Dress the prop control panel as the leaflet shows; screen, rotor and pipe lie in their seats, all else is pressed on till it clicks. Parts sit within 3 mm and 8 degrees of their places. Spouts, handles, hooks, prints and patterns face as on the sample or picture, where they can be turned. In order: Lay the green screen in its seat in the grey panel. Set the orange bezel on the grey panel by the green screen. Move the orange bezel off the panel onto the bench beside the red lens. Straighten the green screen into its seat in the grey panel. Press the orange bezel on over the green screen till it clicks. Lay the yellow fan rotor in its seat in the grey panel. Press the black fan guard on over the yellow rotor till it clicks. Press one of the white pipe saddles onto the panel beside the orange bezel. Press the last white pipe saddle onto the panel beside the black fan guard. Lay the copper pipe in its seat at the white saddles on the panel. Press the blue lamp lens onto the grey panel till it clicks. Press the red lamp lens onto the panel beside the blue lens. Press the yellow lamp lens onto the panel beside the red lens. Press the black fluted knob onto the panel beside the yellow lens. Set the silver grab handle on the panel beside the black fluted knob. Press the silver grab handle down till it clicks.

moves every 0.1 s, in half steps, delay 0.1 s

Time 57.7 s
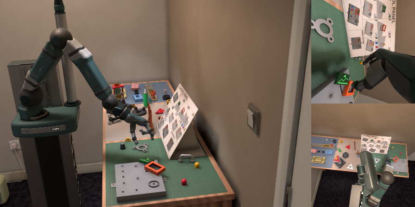C521 R479682610527580446590500544043t515507624i515587625m506543574e392565633

B528500506
B539500509
B548501511
B556501512
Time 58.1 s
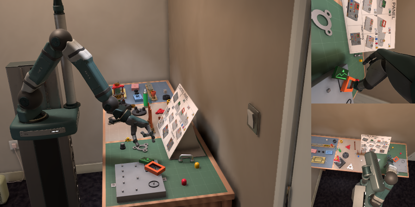C521 R481682602527580446589500545043t515507624i515587625m506543574e394565624

B563501512
B567501512
B569501514
B570501514
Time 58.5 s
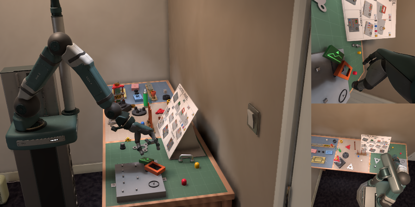C521 R487683582529580448587500549043t515507624i515587625m506543574e399565601

B569501514
B566501513
B560501512
B552501510
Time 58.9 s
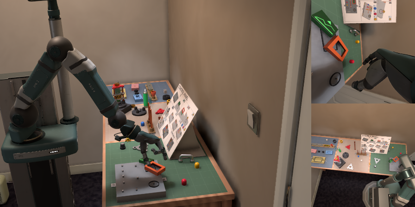C521 R494683560531580449585500552043t515507624i515587625m506543574e406565575

B543500509
B533500506
B522500505
B511500503
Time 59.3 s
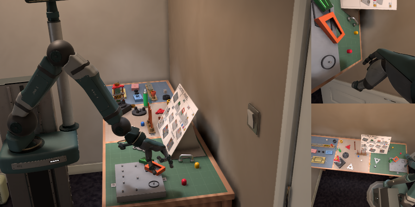C521 R500683545532580450584500554043t515507624i515587625m506543574e411565559

hold
hold
hold
hold
